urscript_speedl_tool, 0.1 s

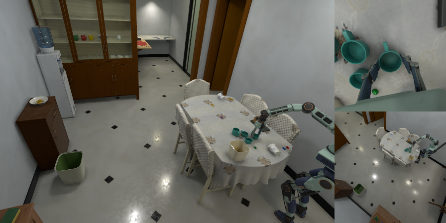R 1039 1224 1475, 0 100 -1, 95 1 30, 71. Base. Camera 2031, 3 55 83, 100 -6 0

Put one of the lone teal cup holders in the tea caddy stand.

speedl(in_tool([-0.001, 0.000, -0.135, 0.00, 0.00, 0.00]), a=5)
rq_move(137)
set_base([0.000, 0.000, 0.00])
